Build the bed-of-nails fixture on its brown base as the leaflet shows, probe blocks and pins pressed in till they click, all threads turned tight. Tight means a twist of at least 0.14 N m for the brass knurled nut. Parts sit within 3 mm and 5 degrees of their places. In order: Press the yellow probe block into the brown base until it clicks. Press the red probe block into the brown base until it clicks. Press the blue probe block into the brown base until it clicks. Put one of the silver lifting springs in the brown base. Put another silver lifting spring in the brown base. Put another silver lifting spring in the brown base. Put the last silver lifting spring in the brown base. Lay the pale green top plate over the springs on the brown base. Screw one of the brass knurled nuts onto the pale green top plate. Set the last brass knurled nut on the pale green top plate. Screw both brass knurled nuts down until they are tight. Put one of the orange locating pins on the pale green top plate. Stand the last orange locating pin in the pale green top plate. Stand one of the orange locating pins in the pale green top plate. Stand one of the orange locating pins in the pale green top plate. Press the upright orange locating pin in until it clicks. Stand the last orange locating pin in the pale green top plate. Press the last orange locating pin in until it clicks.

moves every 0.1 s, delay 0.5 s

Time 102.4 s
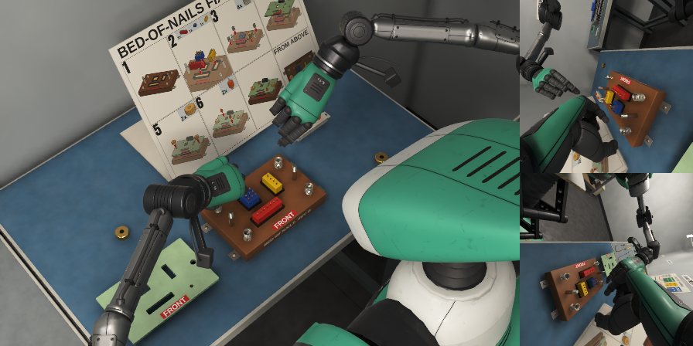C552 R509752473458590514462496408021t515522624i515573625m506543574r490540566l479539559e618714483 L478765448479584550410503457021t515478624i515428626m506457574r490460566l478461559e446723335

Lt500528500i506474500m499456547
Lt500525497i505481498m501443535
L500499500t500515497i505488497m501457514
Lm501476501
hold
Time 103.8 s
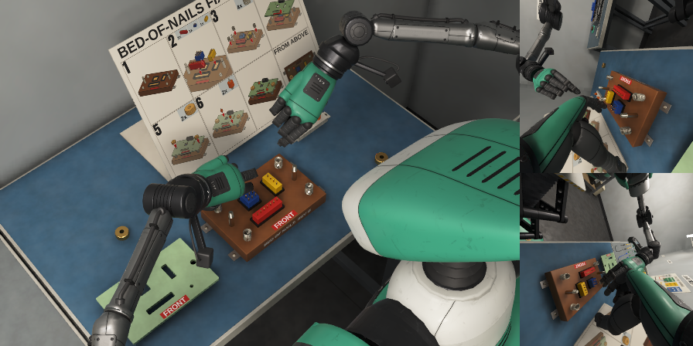C552 R509752473458590514462496408021t515522624i515573625m506543574r490540566l479539559e618714483 L478764448479584550410503457096t515512623i524394624m506394625r490460566l478461559e446723334

R517500519 L488500490499483493500t500487500i500512500m500512500
R515500516 L489502490499483493500t500488500i500512500m500512500
R512500513 L489502490499483494500t500490500i500511500m500512500e501495486
R507500508 L489502490499482494500t500498500i500505500m500511500e501495486
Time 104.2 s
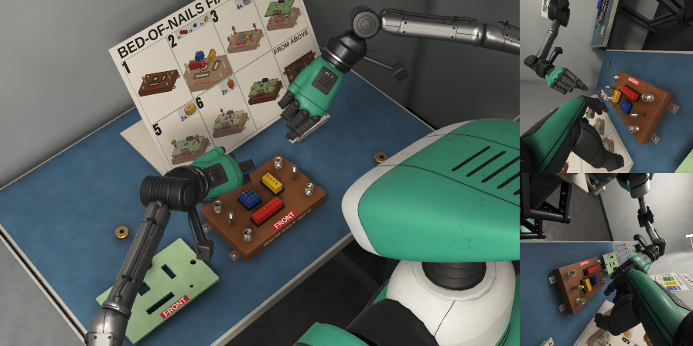C552 R514752479457590513462496408022t515521624i515573625m506543574r490540566l479539559e623715481 L476757446478585547414505449075t515497624i524409625m506405625r490460566l478461559e446719332

L489502491499482493500t500499500i500504500m500504500e502497489
R500499500 L489502491499483493500t500498500m500503500
L488502490499483494500
L489504490499483494500t500497500i500502500m500503500r500500499
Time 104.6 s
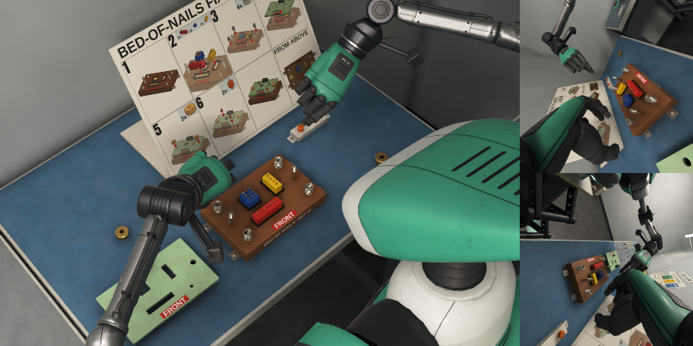C552 R521752486458590513462496408022t515521624i515573625m506543574r490540566l479539559e627716480 L471757442475588540431512429044t515482624i524424626m506421625r490460566l478461559e446718325

L488502491499482494500t500499500i500501500m500501500r500499500
L488502491498482493500t500498500i500501500m500501500
L488502490498482493500t499500500i500499500m500499500r500500501
L488502490499483494500t499500500
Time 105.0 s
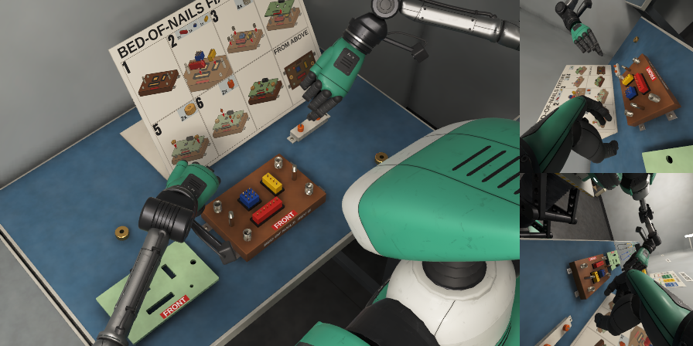C552 R522752488458590513462496408022t515521624i515573625m506543574r490540566l479539559e627715479 L466758438474591531453516413034t515478624i524429625m506429625r490460566l478461559e447717320

L489502490499483494500t500501500
L489503490499482494500
L488503491499482494500
L488502491499483494500
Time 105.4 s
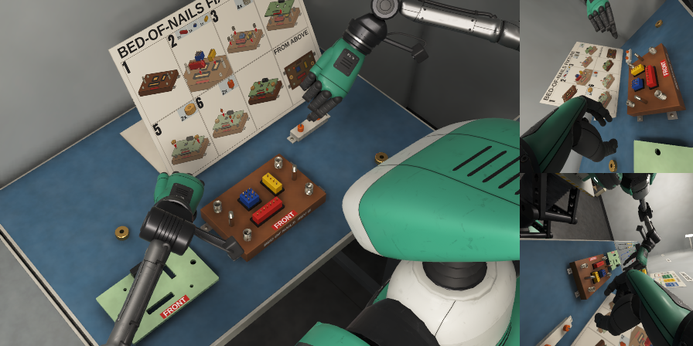C552 R522752488458590513462496408022t515521624i515573625m506543574r490540566l479539559e627715479 L461760433476594523479518404031t515476624i524431625m506430625r490459566l478461559e448718317

L488502490498483494500e500497498
L488503490498482493500e500496499
L487502491499482494500
L487501491499483494500
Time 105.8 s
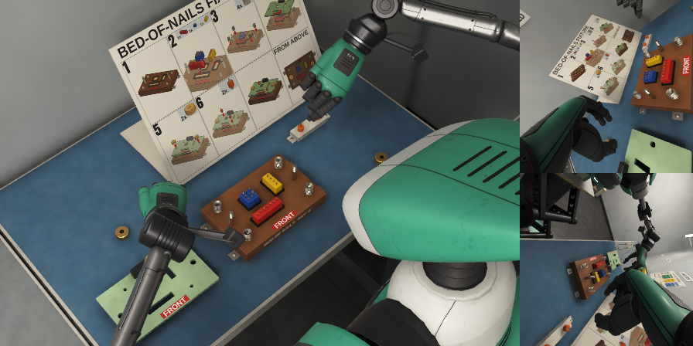C552 R522752488458590513462496408022t515521624i515573625m506543574r490540566l479539559e627715479 L456761429479597516506517402032t515477624i524430625m506429625r490460566l478461559e448719315

L488503490498483494500
L488503490498482494500
L489504490499483494500
L491510492499487495500
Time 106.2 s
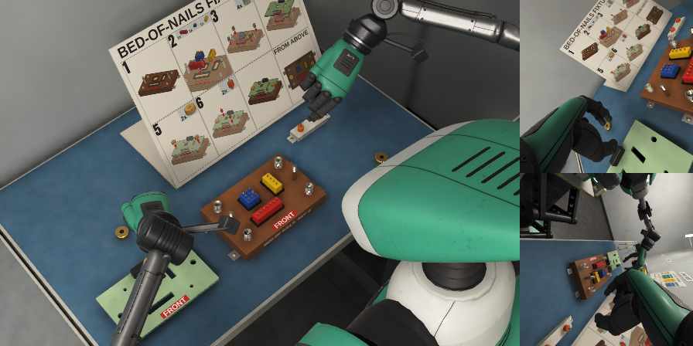C552 R522752488458590513462496408022t515521624i515573625m506543574r490540566l479539559e627716479 L451762425486599509533513407033t515477624i524430625m506429625r490460566l478461559e449718314

L494516495499492497500
L497515498500496499500
L499510499
L500505500500500500500
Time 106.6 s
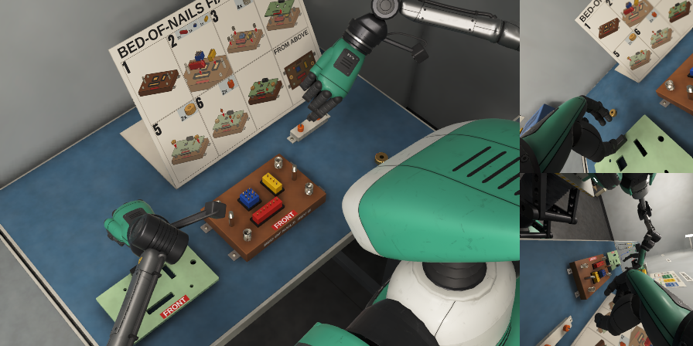C552 R522752488458590513462496408022t515521624i515573625m506543574r490540566l479539559e627716479 L446763420493600504557508418033t515477624i524430625m506429625r490460566l478461559e449719314

L501502500
hold
hold
hold
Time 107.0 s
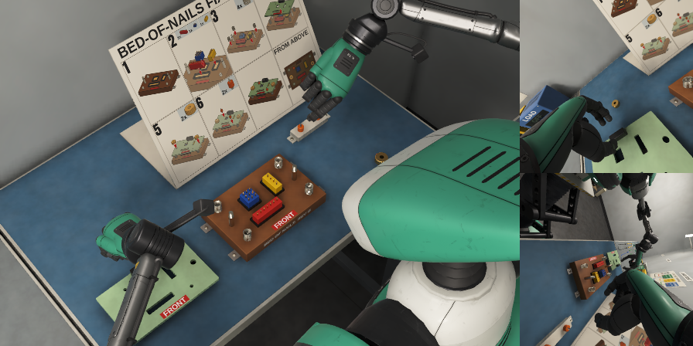C552 R522752488458590513462496408022t515521624i515573625m506543574r490540566l479539559e627716479 L444769419497600503566505425033t515477624i524430625m506429625r490460566l478461559e449721313

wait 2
L500506499
L500511499500499500500
L500514499
L500513499
L500510499
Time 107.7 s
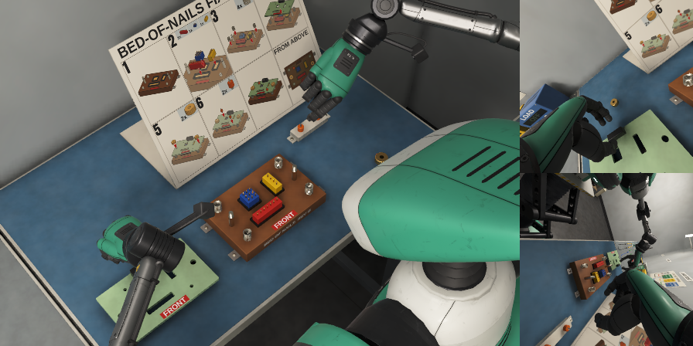C552 R522752488458590513462496408022t515521624i515573625m506543574r490540566l479539559e627716479 L444770419497600503566505425033t515477624i524430625m506429625r490460566l478461559e449721314

L500506500
hold
hold
Lt500497500i500503500m500502500
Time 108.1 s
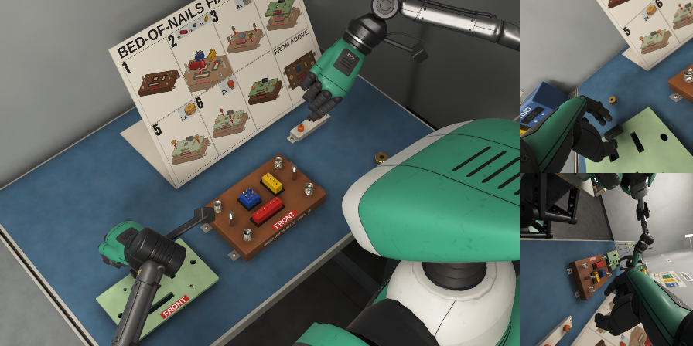C552 R522752488458590513462496408022t515521624i515573625m506543574r490540566l479539559e627716479 L444775418497600503566504425033t515477624i524430625m506429625r490460566l478461559e449723314

Lt500495500i500505500m500504500
Li500505500m500504500
Lt500496500i500506500m500504500
Lt500496500i500506500m500504500
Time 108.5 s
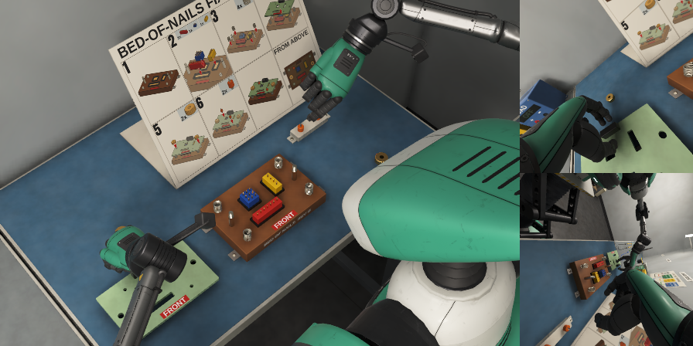C552 R522752487458590513462496408022t515521624i515573625m506543574r490540566l479539559e627716479 L444777418497600503567505425033t515477624i524430625m506429625r490460566l478461559e449723314

Lt500496500i500506500m500504500
Lt500496500i500506500m500504500
Lt500496500i500506500m500504500
Lt500496500i500501499m500504500
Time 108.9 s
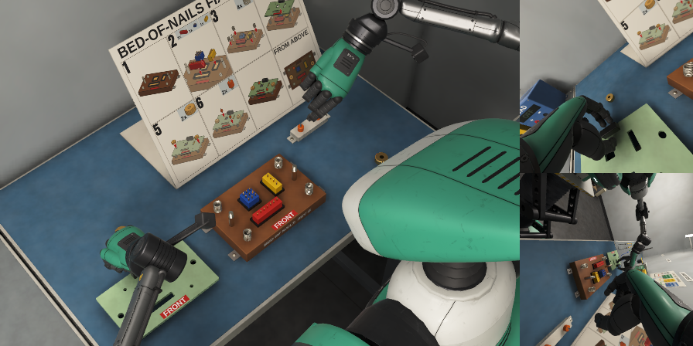C552 R522752488458590513462496408022t515521624i515573625m506543574r490540566l479539559e627716479 L444777418497600503566504425023t515473624i524436626m506434625r490460566l478461559e449723314

Lt500501500m500505500
Lt500501500m500505500
Lt500499500m501500500
Lt502479493i498509497m500507496r500500498l501500499
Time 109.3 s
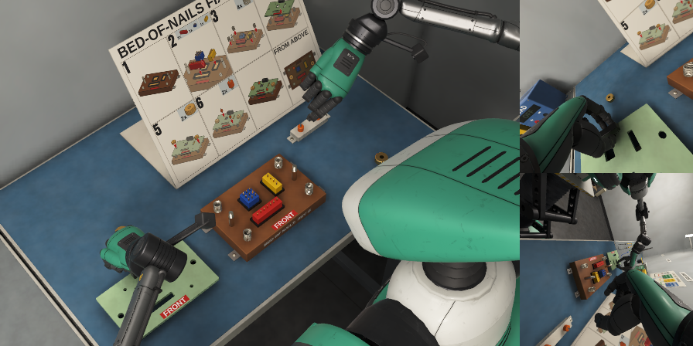C552 R522752488458590513462496408022t515521624i515573625m506543574r490540566l479539559e627716479 L444777418497600503566505425013t515468624i524442626m506439625r490460566l478461559e449723314

Lt505462482i496518493m499515491r500500497l501500497
Lt507454471i495524488m498522486r500500497
L500500500t507455472r500500497l501500497
Lt507456473i496524488r500500497
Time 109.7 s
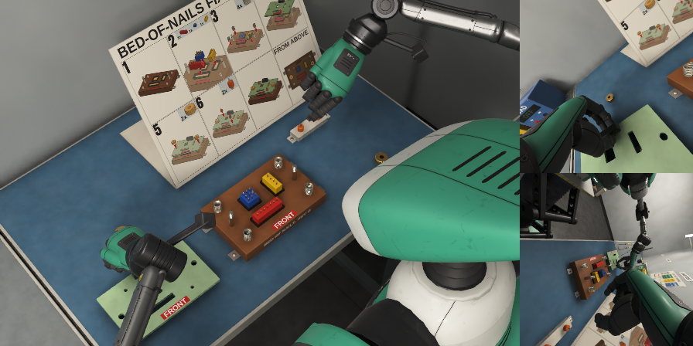C552 R522752488458590513462496408022t515521624i515573625m506543574r490540566l479539559e627716479 L444777418497600503566505425012t515469625i524442625m506443626r490460566l478461559e449723314

Lr500500497l500500498
Lr500500497l500500498
L500498500
L501487501r500499497l500499498e499493500
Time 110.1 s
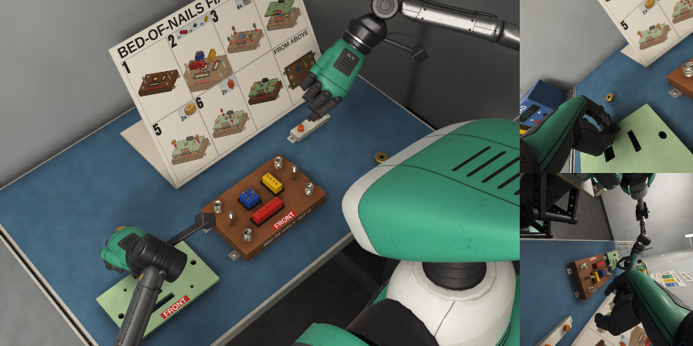C552 R522752488458590513462496408022t515521624i515573625m506543574r490540566l479539559e627716479 L444777418497600503566505425006t515464623i523443625m506443625r490460563l479461556e449723314

L503475503e498488503
L512466511
L521463520r499499499l500499499
L528463527
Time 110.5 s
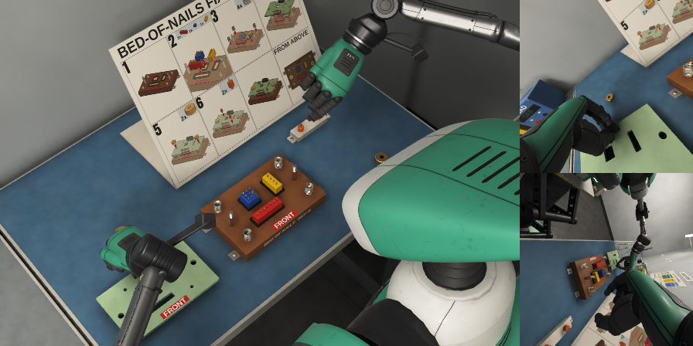C552 R522752488458590513462496408022t515521624i515573625m506543574r490540566l479539559e627716479 L444777418497600503566505425006t515464624i523443625m506443625r490460559l479461554e449723314

L531467530
L533471532r500499499l500499499
L534475533e501485547
L536481534
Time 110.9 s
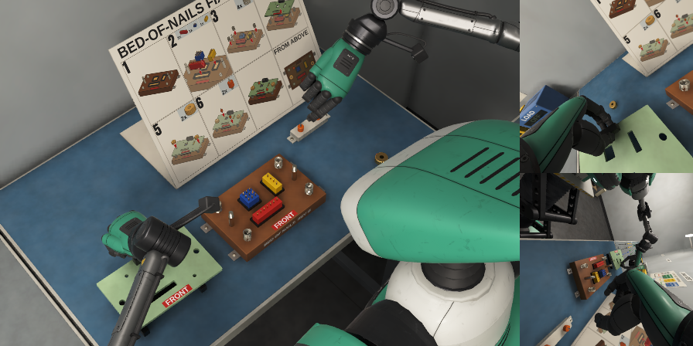C552 R522752487458590514462496408022t515521624i515573625m506543574r490540566l479539559e627716480 L448765423496600504566505425006t515465624i523444625m506443624r490459557l479459552e447719319

L538488536
L539498536
L538504536e514497547
L537510535e517499545
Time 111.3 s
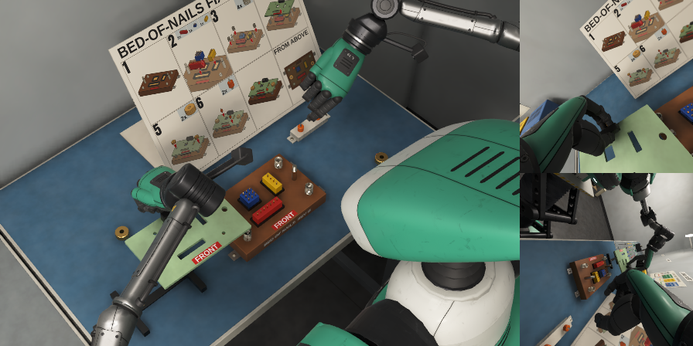C552 R522752488458590514462496408022t515521624i515573625m506543574r490540566l479539559e627716480 L462752436496600503566505425006t515465624i523444625m506443624r490458556l478458551e446714337

L535512533e519502542
L526517524e515507530
L515519514501501500500e508508515
L506515506
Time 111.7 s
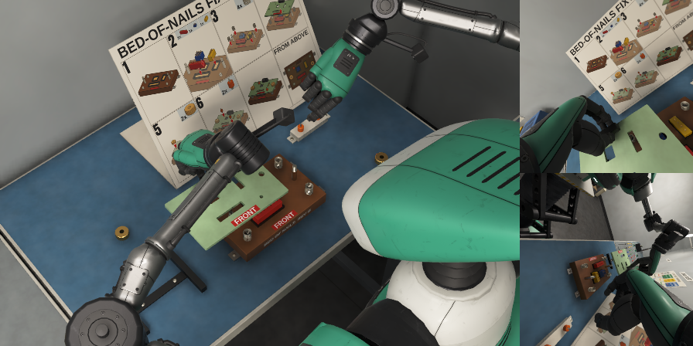C552 R522752488458590513462496408022t515521624i515573625m506543574r490540566l479539559e627716480 L478751451496600503566505425006t515465624i523444625m506443624r490458556l478458551e451711359

L502510501
L500504500
L500501499
hold
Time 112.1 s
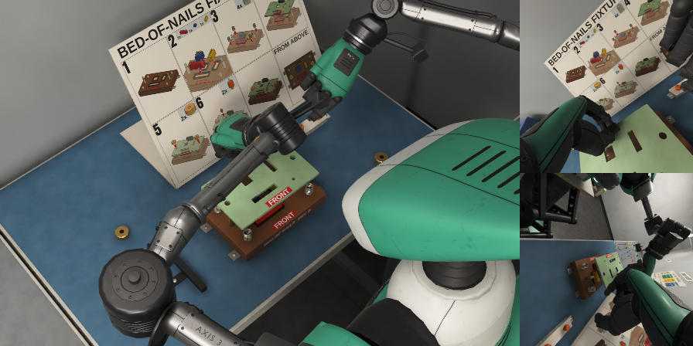C552 R522752488458590513462496408022t515521624i515573625m506543574r490540566l479539559e627716480 L489758462496600503566505425006t515465624i523444625m506443624r490458556l478458551e457713372

hold
L500499500
hold
hold
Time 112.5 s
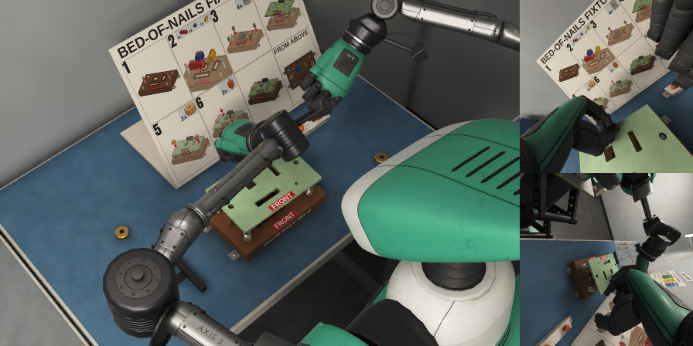C552 R522752488458590513462496408022t515521624i515573625m506543574r490540566l479539559e627716479 L490761463496600504566505425006t515465624i523444625m506443624r490458556l478458551e457715372

L499501500497499495500
L497503500494498491500
L497504500
L499503500498500498500
L500503500
L501503500
L500504499
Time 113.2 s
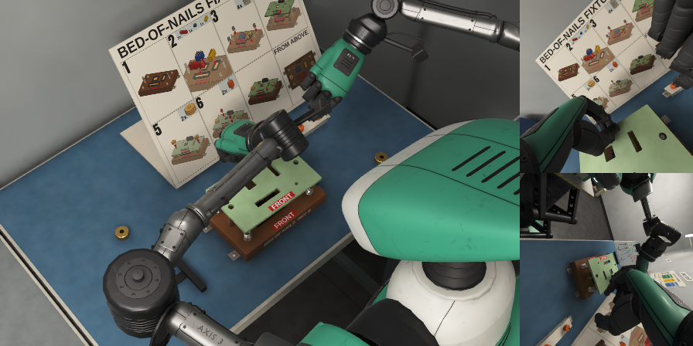C552 R522752488458590513462496408022t515521624i515573625m506543574r490540566l479539559e627716479 L490761462501600501567500425006t515465624i523444625m506443624r490458556l478458551e457716372

L500504499
L500505499m498521488r500499499
L500506500
L500506500
